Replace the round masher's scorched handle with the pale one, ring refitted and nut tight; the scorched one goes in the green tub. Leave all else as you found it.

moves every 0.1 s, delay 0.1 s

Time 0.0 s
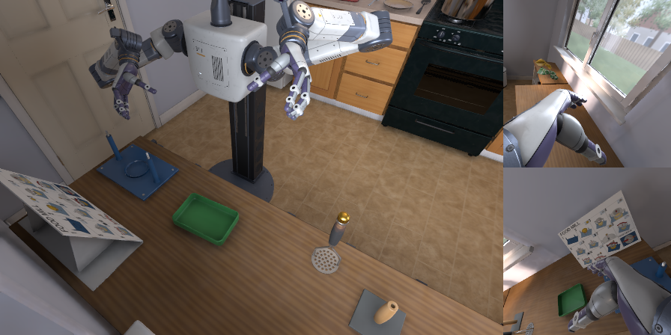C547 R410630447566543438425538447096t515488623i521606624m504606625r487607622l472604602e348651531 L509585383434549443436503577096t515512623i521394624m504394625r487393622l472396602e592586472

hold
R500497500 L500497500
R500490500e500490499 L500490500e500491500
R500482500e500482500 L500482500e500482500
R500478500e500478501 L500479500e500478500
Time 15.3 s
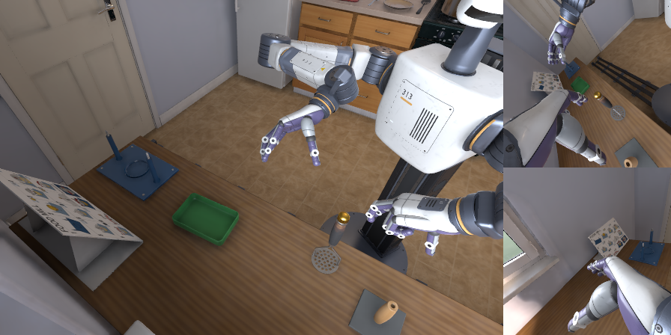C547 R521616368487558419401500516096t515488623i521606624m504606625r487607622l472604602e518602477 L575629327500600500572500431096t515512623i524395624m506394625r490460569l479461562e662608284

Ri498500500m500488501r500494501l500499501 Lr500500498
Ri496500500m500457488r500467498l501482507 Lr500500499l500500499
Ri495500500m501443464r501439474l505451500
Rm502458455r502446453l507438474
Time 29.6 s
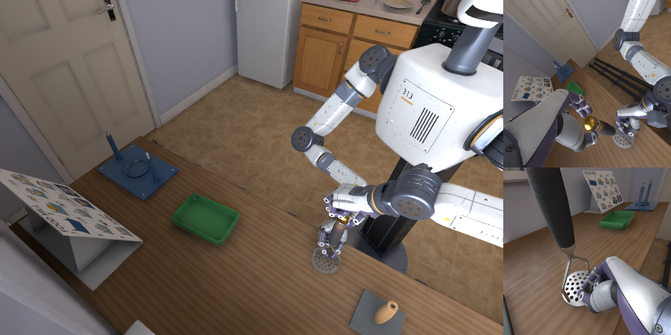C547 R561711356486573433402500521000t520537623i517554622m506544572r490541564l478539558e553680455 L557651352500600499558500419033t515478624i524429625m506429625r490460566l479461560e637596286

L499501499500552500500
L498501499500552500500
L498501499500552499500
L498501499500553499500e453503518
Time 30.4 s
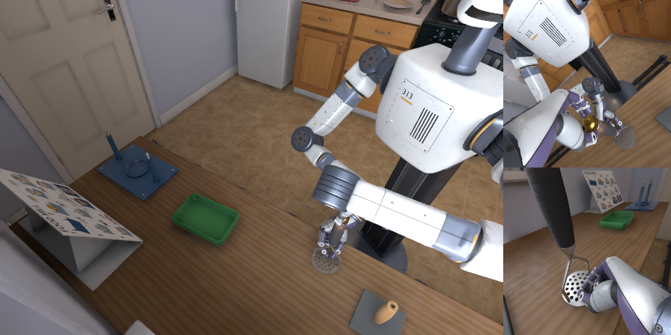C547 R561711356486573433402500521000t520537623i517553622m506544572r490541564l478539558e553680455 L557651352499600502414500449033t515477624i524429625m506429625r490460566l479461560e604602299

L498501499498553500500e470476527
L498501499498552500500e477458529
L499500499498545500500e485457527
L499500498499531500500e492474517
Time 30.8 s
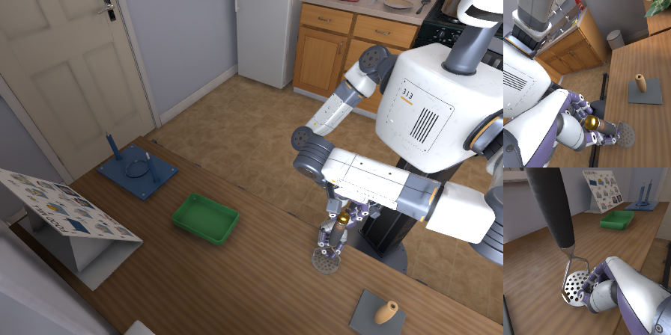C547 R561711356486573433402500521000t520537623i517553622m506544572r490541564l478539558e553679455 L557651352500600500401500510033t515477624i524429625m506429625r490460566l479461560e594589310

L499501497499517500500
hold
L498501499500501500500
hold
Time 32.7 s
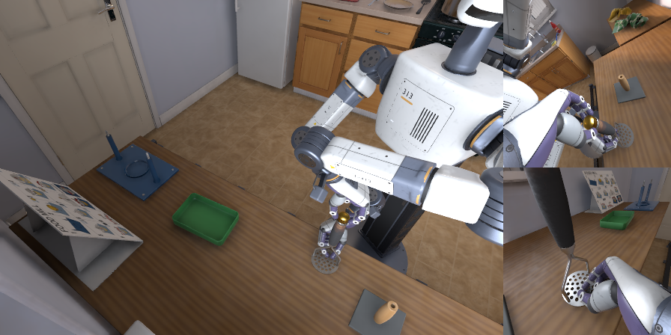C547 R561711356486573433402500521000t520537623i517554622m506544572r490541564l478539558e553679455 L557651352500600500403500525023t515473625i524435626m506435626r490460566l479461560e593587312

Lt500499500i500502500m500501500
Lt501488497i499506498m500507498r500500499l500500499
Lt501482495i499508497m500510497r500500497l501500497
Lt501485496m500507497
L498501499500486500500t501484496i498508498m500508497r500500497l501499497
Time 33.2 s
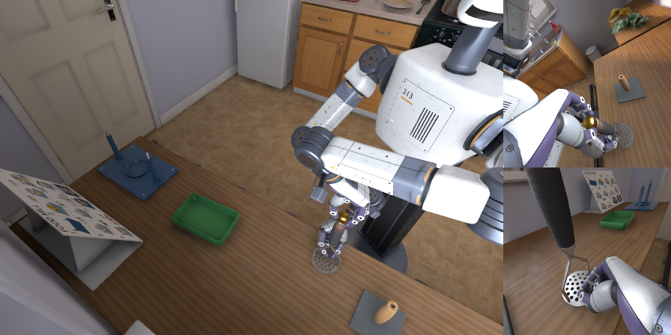C547 R561711356486573433402500521000t520537623i517553622m506544572r490541564l478539558e553679455 L557651352500600500403500525019t515471624i524437625m506437625r490460564l479461558e593587312

L499501499500464500500t502481494i498509497m500510496r500500497l501500497e509502491
L499500499500449500500i498510497r500500497l500500498
L499500499501445500500t502480494r500500497l500500498e523501480
L499501499501444500500t502482494r500500497l500500498
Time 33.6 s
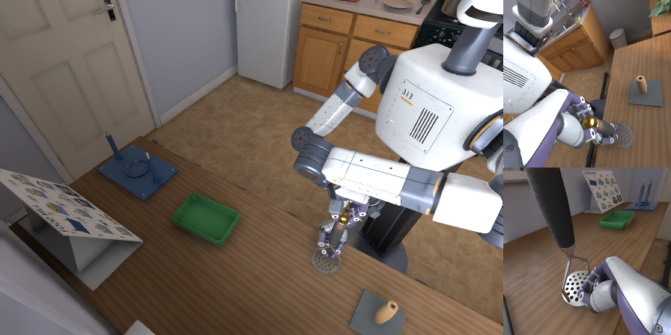C547 R561711356486573433402500521000t520537623i517553622m506544572r490541564l478539558e553680455 L557651352500600499404500471019t515470624i524437625m506437625r491460561l479461554e599588306

L499500499501444500500l500499498e534499476
L498500499501445500500r499499498
L499501499500444500500e545505474
L499500498500444500500l500499499
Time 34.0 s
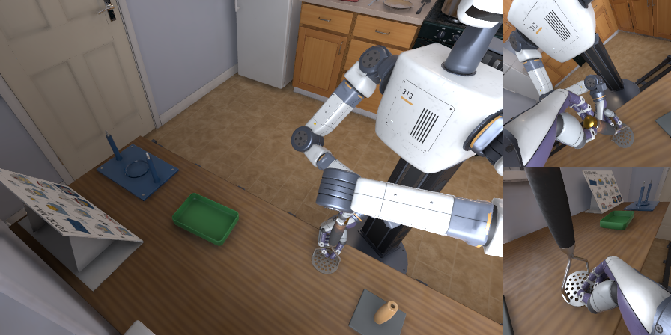C547 R561711356486573433402500521000t520537623i517554622m506544572r490541564l478539558e553679455 L557651352500600499457500410019t516470624i524437625m506437625r490460558l479460552e616589295

L498500498501444500500r500499499e547494484
L498501499501446501500t501479493i498511497m499511496l500499499
L498500499500449501500t501476492i498513496m499512495r500498499e538479497
L498500499500454501500t502474490i498514495m499513494
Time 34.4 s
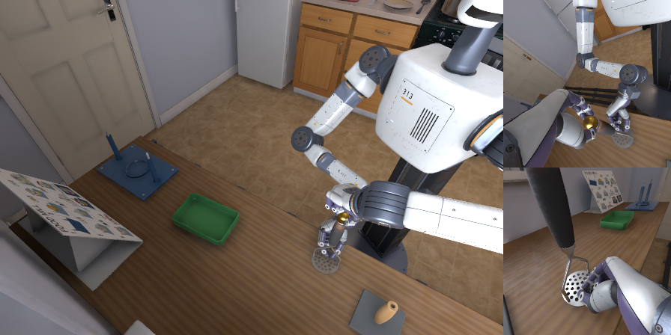C547 R561711356486573433402500521000t520537623i517554622m506544572r490541564l478539558e553679455 L557651352500600500536500407018t516470624i524437625m506437625r490459557l478459551e633584290

L498500499501463500500m500513494e517468510
L498500499501469500500r500499499
L498501499500471500500t501480493i497510497m500510496
L498500499499473500500t500482494i497509497m500509496e497459526
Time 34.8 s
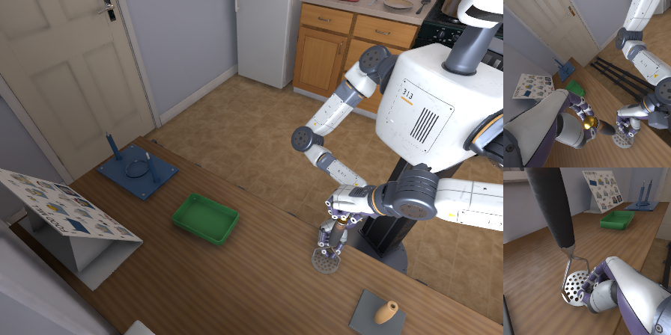C547 R561711356486573433402500521000t520537623i517554622m506544572r490541564l478539558e553679455 L557651352500600500579500438017t516470624i525438625m506437625r490457556l478459551e638568297

L498500499500475499500e497473519
L498501499500477499500e497489509
L499501498500477500500e497501500
L499501499500477500500e496510493
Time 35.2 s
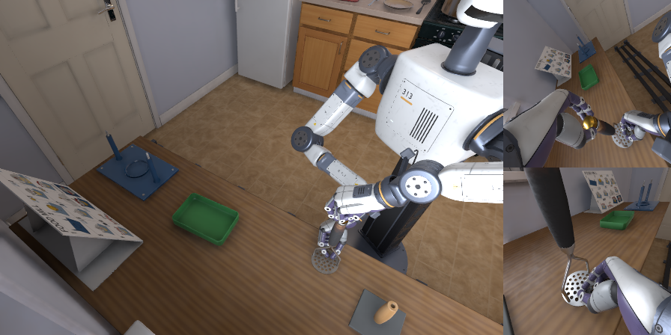C547 R561711356486573433402500521000t520537623i517554622m506544572r490541564l478539558e553679455 L557651352501600500595499470018t515471624i524437625m506437625r490457556l478459551e637562301

L498501499500471500500e491518489
L498501498500461500500e479523490
L498500498500452500500t502480493i498510497m500510496e465518498
L498500498500446500500t502477492i498512496m500512495
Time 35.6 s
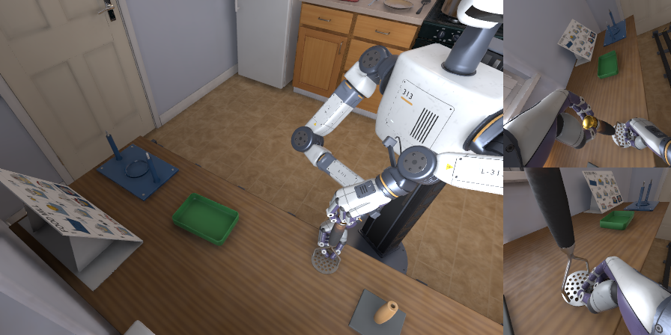C547 R561711356486573433402500521000t520537623i517554622m506544572r490541564l478539558e553679455 L557651352500600500598500519018t515470624i524437625m506437625r490457556l478459551e628570298

L498501499500445500500t502474490i498513495m499513494
L498501499500444500500e450484538
L499500498500443499500
L499500498500443499500i498512496e461494535
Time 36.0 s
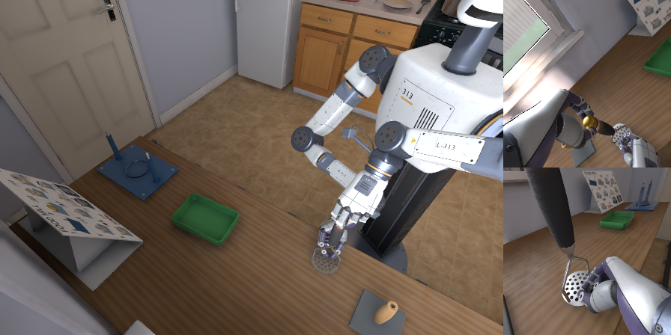C547 R560711356486573433402500521000t520537623i517554622m506544572r490541564l478539558e553679455 L557651352499600501554500584017t515470624i524438625m505437625r490457556l478459551e608565312

L499501498500444499500e468495533
L499500498500444499500e474497529
L499500498500450499500
L499500499500471499500
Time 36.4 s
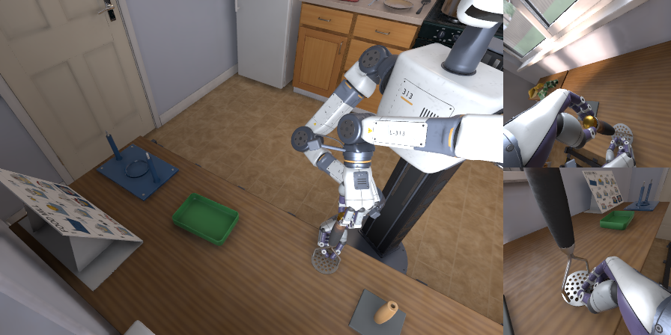C547 R560711356486573433402500521000t520537623i517554622m506544572r490541564l478539558e553679455 L557651352499600500475500597017t515470624i524438625m505437625r490457556l478459551e597565323

L499500499500491499500
Lt502479493i498510497m501511496
Lt501482494i498509497m501509496
hold
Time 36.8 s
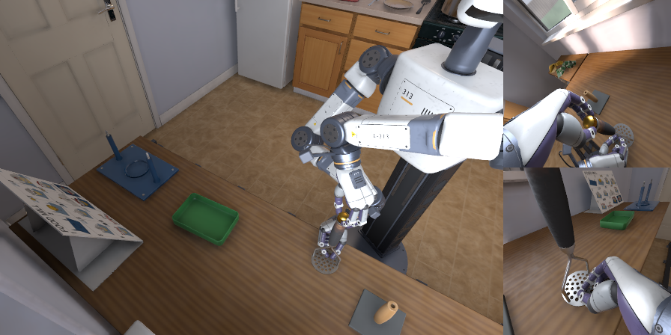C547 R560711356486573433402500521000t520537623i517554622m506544572r490541564l478539558e553679455 L557651352500600500460500592018t515470624i524437625m506437625r490457556l478459551e596565324

Lt501484495i498508497m500509496
Lt500493498i499504499m500504499
L499500499500501500500t500501500i500499500m500499500
L499500499500507500500t500502500i500497500m500497500
L499501499500515500500t500504500i500496500m500496500
L500501499501529500500t500506500i500493500m500494500r500501502l500501502
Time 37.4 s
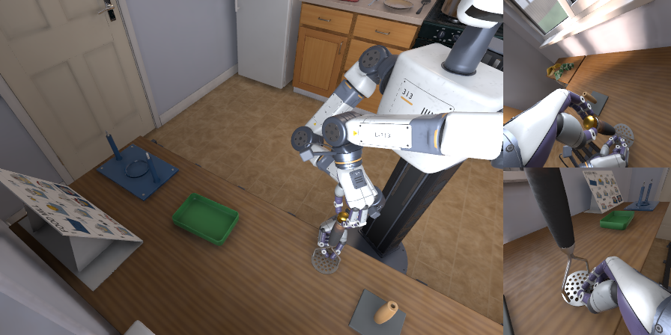C547 R560711356486573433402500521000t520537623i517554622m506544572r490541564l478539558e553679455 L557651352500600499470501595024t515473624i524434625m506434625r490457556l478459551e597565323

L499501499501542500500i500495500r500502506l501502505e518493487
L499501498500549500500t500502500r500501505l500501504
L499501499500552500500r500501503
L500501499500552500500i499500500r500500502l500500502e536504470
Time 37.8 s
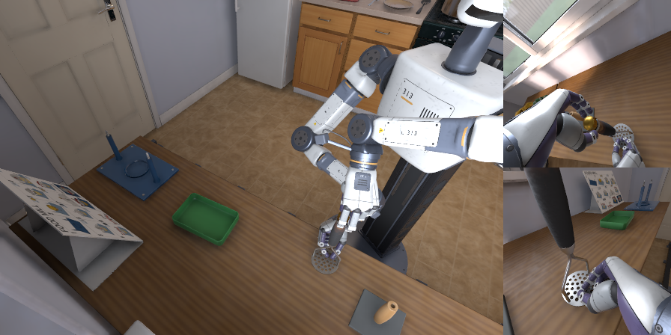C547 R560711356486573433402500521000t520537623i517554622m506544572r490541564l478539558e553679455 L557651352500600500538500593033t515477624i524429625m506429625r490459561l478460555e607563315

L499500499500553500500r500500502
L499500499500552500500r500500502e546514464
L500501499501552500500r500500502l500500502
L500501499501549501500r500500502e547520470
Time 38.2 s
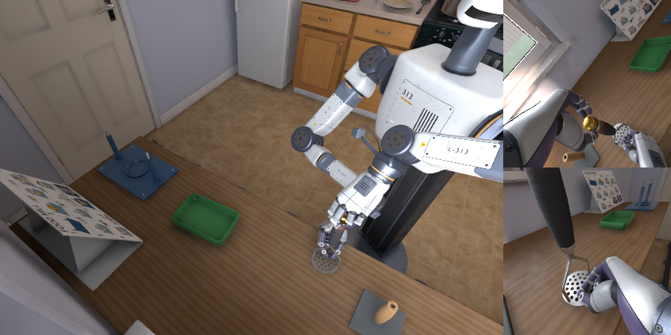C547 R560711356486573433402500521000t520537623i517554622m506544572r490541564l478539558e553680455 L557651352501600499592499539033t515477624i523429625m506429625r490459564l478460557e625569300

L499501498501547501500r500500502
L498501498501543500500l501500501
L498501498501538500500r500501501
L498500498501534500500e513517490
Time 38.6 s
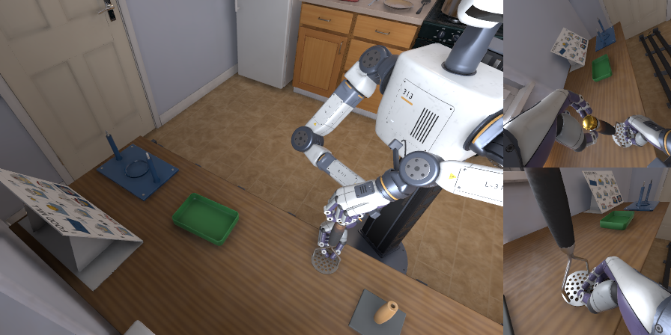C547 R560711356486573433402500521000t520537623i517554622m506544572r490541564l478539558e553679455 L557651352500600499597500476033t515477624i523429625m506429625r490459566l479460559e638576293

L498501498501532500500l500501501e507529487
L498501498501533500500e502540485
L498501498501535500500e497542487
L498501499500537500500e489542491
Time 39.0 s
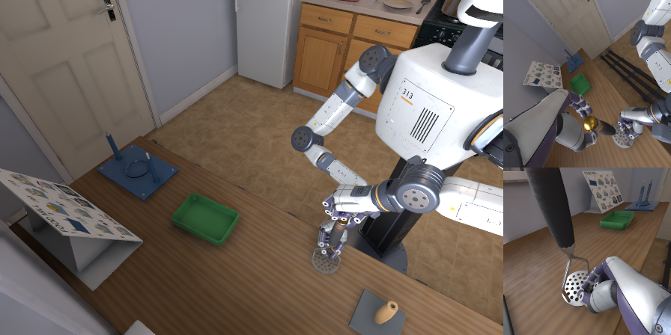C547 R561711356486573433402500521000t520537623i517554622m506544572r490541564l478539558e553679455 L557651352500600500574500433033t515477624i523429625m506429625r490460566l479461560e639590287

L499501499500542500500
L499502499500548500500
L498501499500552500500
L498501499500552500500
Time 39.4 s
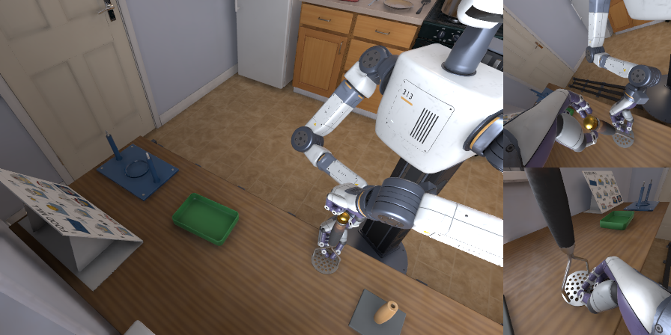C547 R560711356486573433402500521000t520537623i517554622m506544572r490541564l478539558e553680455 L557651351500600500506500400033t515477624i523429625m506429625r490460566l479461560e628601288

L498501499500552500500e456505515
L499502499500553499500
L499501500499553499500e456496522
L498501500499552500500e460490524
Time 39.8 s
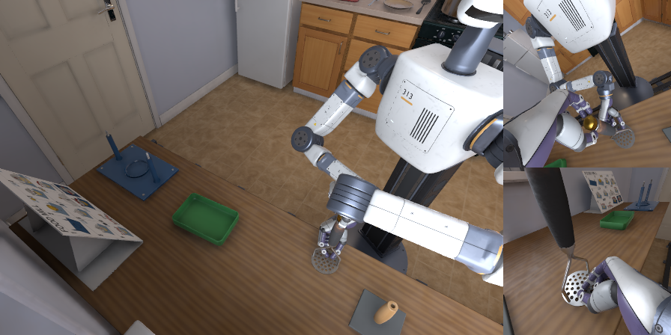C547 R560711356486573433402500521000t520536623i517554622m506544572r490541564l478539558e553679455 L557651352500600501442501419033t515477624i523429625m506429625r490460566l479461560e610603295

L498501499498553500500
L498501498498553500500e468488525
L498501498498553500500e474470527
L498501499498550500500e481455529
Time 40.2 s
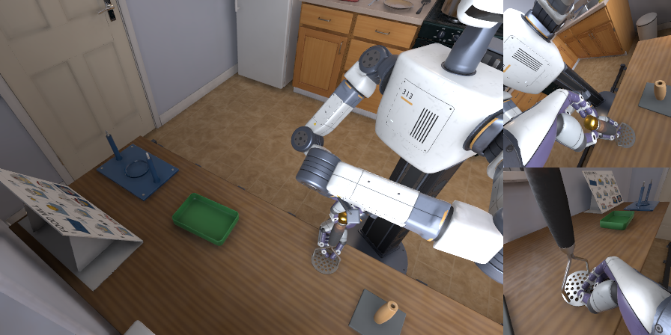C547 R560711356486573433402500521000t520536623i517554622m506544572r490541564l478539558e553679455 L557651352500600501401500484033t515477624i523429625m506429625r490460566l479461560e596596306

L499501499499539500500e488462524
L499500498499526500500
L499501497499513500500
hold
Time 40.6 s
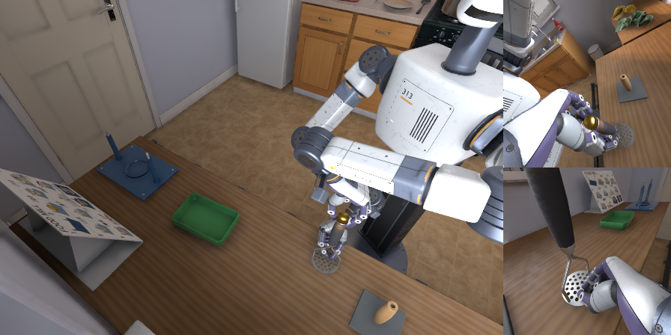C547 R560711356486573433402500521000t520536623i517554622m506544572r490541564l478539558e553679455 L557651352500600500403500525033t515477624i523429625m506429625r490460566l479461560e593586312

hold
L499500499500500500500
Lt500496500i500504500m500505500
hold
Lt499496500i500504500m500505500
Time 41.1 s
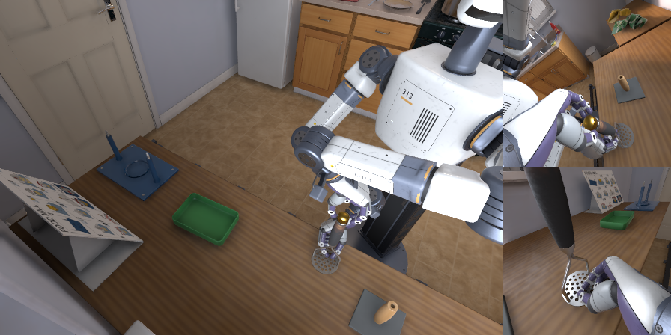C547 R560711356486573433402500521000t520536623i517554622m506544572r490541564l478539558e553679455 L557651351500600500403500526029t516475624i523431625m506432625r490460566l479461560e593586312

Lt499497500i500504500m500505500
Lt500497500i500504500m500505500
Lt500501500i500504500m500501500
Li500505500
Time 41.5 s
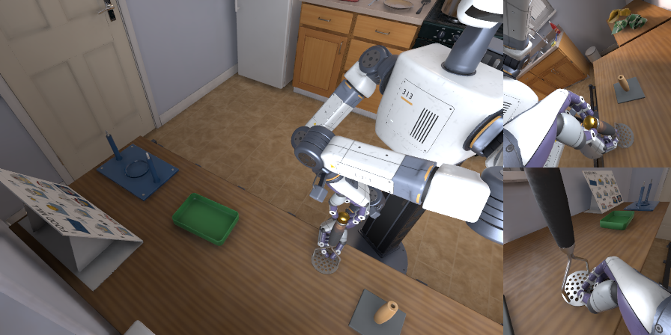C547 R560711356486573433402500521000t520536623i517554622m506544572r490541564l478539558e553679455 L557651351500600500403500526023t515474624i524437626m506435626r490460566l479461560e593586312

Lt500494499i500502499m500504498l500500499
Lt501483496i499506498m500509497r500500498l501499498
Lt502479494i498509497m500511496r500500497l501500497
L498501499500496500500r500500497l501499497
L499501499500477500500i499510497m499512495r500500497e505500495
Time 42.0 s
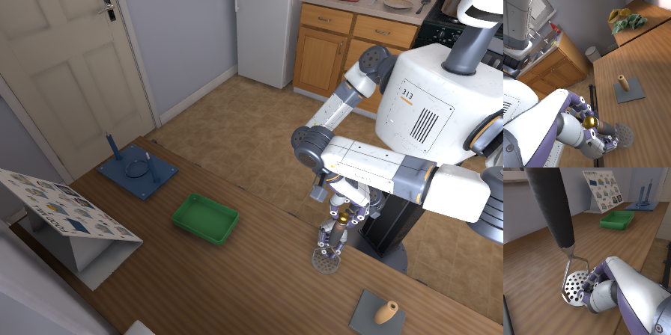C547 R560711356486573433402500521000t520536623i517554622m506544572r490541564l478539558e553679455 L557651351500600500403500524019t515471624i523437625m506437626r490460563l479461557e593587312

L499501499501457500500r500500497l500500498
L499501499501446500500r500500497l500500498e519504481
L498501499501444500500e525500479
L498501499500444500500t502480494r500500497l500499498
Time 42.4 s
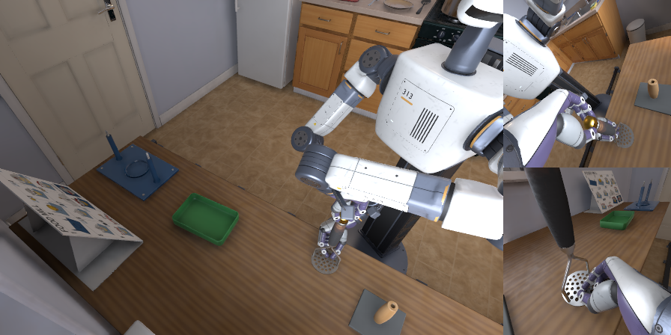C547 R560711356486573433402500521000t520536623i517554622m506544572r490541564l478539558e553679455 L557651352500600500411500454018t515471624i524438625m505437625r490460560l479460554e601587305

L499501499500444500500t502477492i497511496m500512495l500499498e538499475
L499501498501444500500t503475491i497513495m500514494r500499498l500499498e543505473
L499501498501445500500t503473490l500499498
L499501499501444500500r499499499
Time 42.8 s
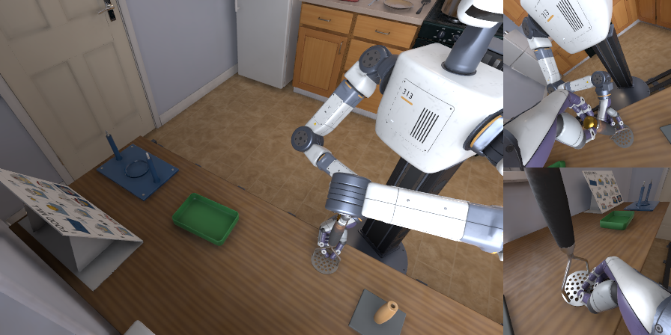C547 R560711356486573433402500521000t520536623i517554622m506544572r490541564l478539558e553679455 L557651351500600500474500403017t515470624i524438625m505438625r491459557l478459552e617588294

L498501499500444501500r499499499l500499499e547490487
L498501499500447501500
L498501499500449501500e534474501
L498500499501457500500r500498499
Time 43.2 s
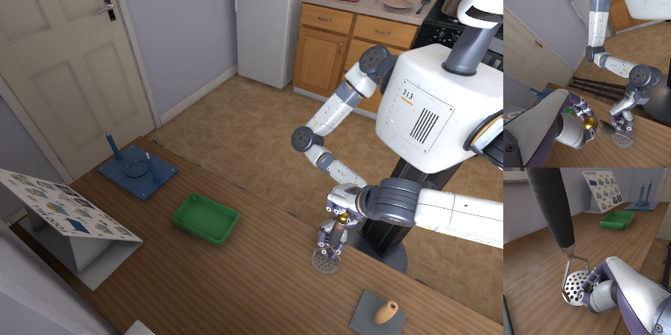C547 R561711356486573433402500521000t520536623i517554622m506544572r490541564l478539558e553679455 L557651352500600499551499414017t515470624i524438625m505438625r490459557l478458551e634582291

L498500499501467500500e513466513
L498501499500472500500
L498501499500473500500e500456526
L499501499500474500500e498466522
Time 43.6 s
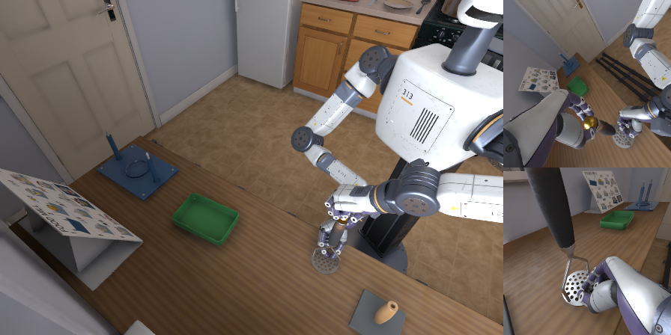C547 R561711356486573433402500521000t520536623i517554622m506544572r490541564l478539558e553680455 L557651352500600500584500445017t515470624i524438625m505438625r490457556l478458551e638565299

L499501499500476499500e498482513
L499501498500477499500e497494505
L499501498500477500500e497504498
L499501499500476500500e495511493
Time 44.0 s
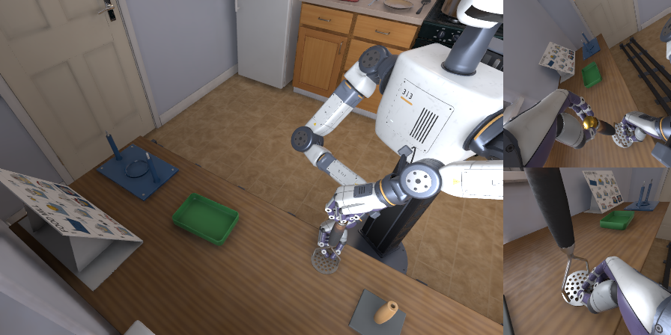C547 R560711356486573433402500521000t520536623i517554622m506544572r490541564l478539558e553679455 L557651352500600500597500477017t514470624i524438625m505438625r490457556l478458551e637562301

L499501499500469500500e488519489
L498501498500458500500e475524491
L498501498500449500500e460514503
L498501499500446500500
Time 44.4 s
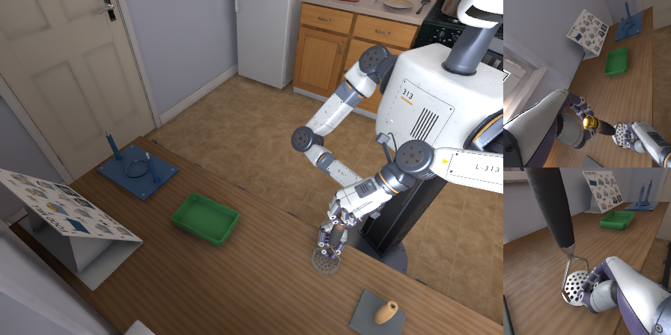C547 R561711356486573433402500521000t520536623i517554622m506544572r490541564l478539558e553679455 L557651352500600500594500534017t514470624i524438625m505438625r490457556l478458551e627569299

L498501499500444500500e449484534
L499501499500443500500
L499501498500444499500e457491537
L499501498500445499500
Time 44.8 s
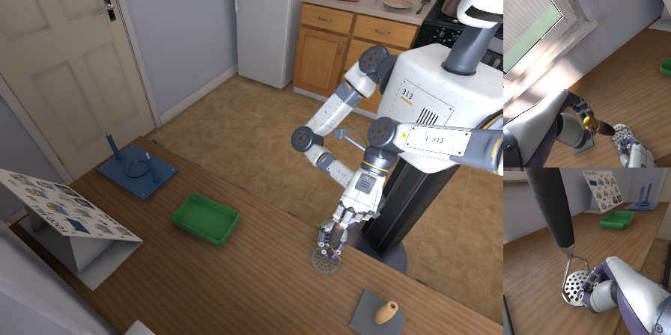C547 R560711356486573433402500521000t520536623i517554622m506544572r490541564l478539558e553679455 L557651352499600500539500592017t514470624i524438625m505438625r490457556l478458551e607564314

L499501499500444499500e469497531
L499501499500443499500e475499527
L499501499500456499500
L499501499500479499500
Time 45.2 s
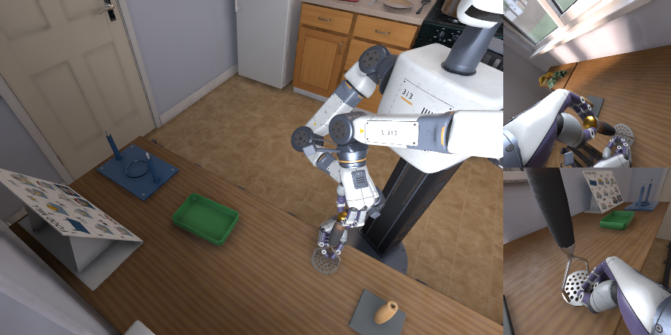C547 R560711356486573433402500521000t520536623i517554622m506544572r490541564l478539558e553679455 L557651352500600499464501593017t514470624i524438625m505438625r490457556l478458551e597564324

hold
hold
R499510501 Lt504479493i498510497m500511495
L499501499501502500500t501493498i499503499m500504498
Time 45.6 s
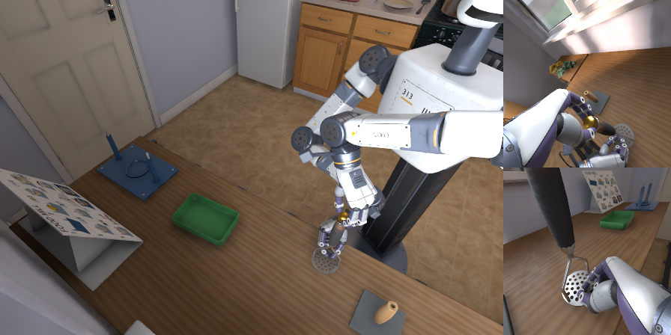C547 R561711356486573433402500521000t520536623i517554622m506544572r490541564l478539558e553679455 L557651352500600499460501591017t514470624i524438625m505438625r490457556l478458551e596565324

L499501499501509500500t500501500i500499500m500499500
L499501499500519500500t500503500i500497500m500497500
L499501499500533500500t499505500i500495500m500495500
L499501499500545500500t499506500i500493500m501492500r500502504l501502503e520493486
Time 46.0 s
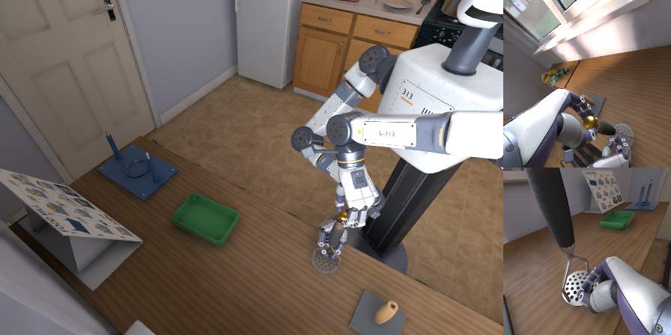C547 R560711356486573433402500521000t520536623i517554622m506544572r490541564l478539558e553679455 L557651352500600500487500599025t515474624i524434625m505434625r490457556l478458551e599564322

L499500499500551501500t500504500m501494500r500501504l500501503
L500500499500552501500m501498500r500502507l501502505
L499500499500552500500t501500500r500500504l500501503e537504468
L499501499500552500500r500500503
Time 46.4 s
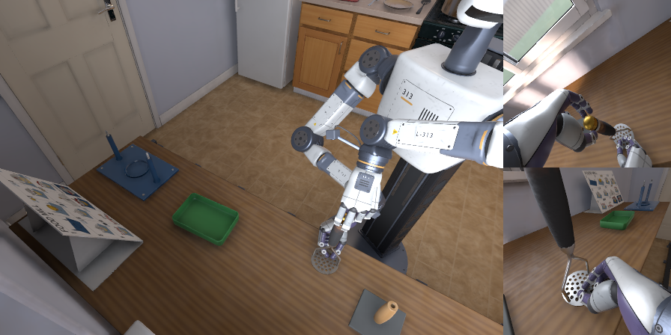C547 R561711356486573433402500521000t520536623i517554622m506544572r490541564l478539558e553679455 L557651352500600500560500580034t514478624i524429625m506429625r490459562l479460556e612563311

L499501499501553500500r500500502l500500502e548516463
L499501498501552500500r500500502
L499500498500549500500r500500502e545521471
L499501498501545500500l500500502
